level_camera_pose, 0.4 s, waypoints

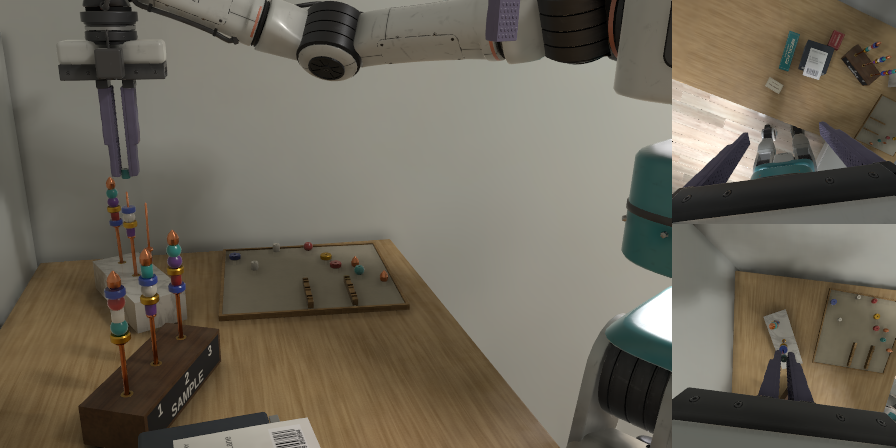R -288 211 870, 0 100 0, 99 0 16, 11. L 162 13 422, 0 100 0, -66 0 75, 128. Base. Camera 416, 0 32 95, 100 0 0
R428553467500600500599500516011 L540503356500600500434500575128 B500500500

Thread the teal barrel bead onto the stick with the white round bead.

R428555467500600500599500516008
